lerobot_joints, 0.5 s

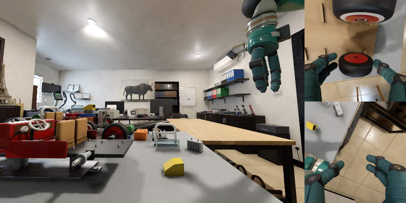R joints 126 105 -67 117 117 -106 115, 392 -348 216, 0 0 -100, 35 -94 0, 48, tips 0 -33 145, 12 32 147, -12 32 147. L joints 104 94 -86 61 -73 83 147, 519 604 42, -1 0 -100, -92 38 1, 79, tips 0 49 146, 12 -48 147, -12 -48 147. Torso joints 354. Base. Camera 178 -14 154, 99 -16 7, -16 -99 0
{"right_j1.pos": 125.7, "right_j2.pos": 105.3, "right_j3.pos": -67.3, "right_j4.pos": 117.4, "right_j5.pos": 117.0, "right_j6.pos": -106.1, "right_j7.pos": 114.9, "right_grip.pos": 38, "right_thumb_x.pos": 0.0, "right_thumb_y.pos": -33.1, "right_thumb_z.pos": 145.4, "right_index_x.pos": 11.5, "right_index_y.pos": 31.9, "right_index_z.pos": 146.5, "right_middle_x.pos": -11.5, "right_middle_y.pos": 31.9, "right_middle_z.pos": 146.5, "left_j1.pos": 104.5, "left_j2.pos": 94.4, "left_j3.pos": -86.2, "left_j4.pos": 61.0, "left_j5.pos": -73.2, "left_j6.pos": 83.3, "left_j7.pos": 147.0, "left_grip.pos": 63, "left_thumb_x.pos": 0.0, "left_thumb_y.pos": 48.7, "left_thumb_z.pos": 145.6, "left_index_x.pos": 11.5, "left_index_y.pos": -47.6, "left_index_z.pos": 146.9, "left_middle_x.pos": -11.5, "left_middle_y.pos": -47.6, "left_middle_z.pos": 147.0, "t1.pos": 354.0, "forward.pos": 0.0, "left.pos": 0.0, "turn_left.pos": 0.0}

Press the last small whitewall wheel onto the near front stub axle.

{"right_j1.pos": 125.7, "right_j2.pos": 105.3, "right_j3.pos": -67.3, "right_j4.pos": 117.4, "right_j5.pos": 117.0, "right_j6.pos": -106.1, "right_j7.pos": 114.9, "right_grip.pos": 38, "right_thumb_x.pos": 0.0, "right_thumb_y.pos": -33.1, "right_thumb_z.pos": 145.4, "right_index_x.pos": 11.5, "right_index_y.pos": 31.6, "right_index_z.pos": 146.5, "right_middle_x.pos": -11.5, "right_middle_y.pos": 31.6, "right_middle_z.pos": 146.5, "left_j1.pos": 104.5, "left_j2.pos": 94.4, "left_j3.pos": -86.2, "left_j4.pos": 61.0, "left_j5.pos": -73.2, "left_j6.pos": 83.3, "left_j7.pos": 147.0, "left_grip.pos": 50, "left_thumb_x.pos": 0.0, "left_thumb_y.pos": 40.0, "left_thumb_z.pos": 145.6, "left_index_x.pos": 11.5, "left_index_y.pos": -38.7, "left_index_z.pos": 146.9, "left_middle_x.pos": -11.5, "left_middle_y.pos": -39.0, "left_middle_z.pos": 147.0, "t1.pos": 354.0, "forward.pos": 0.0, "left.pos": 0.0, "turn_left.pos": 0.0}
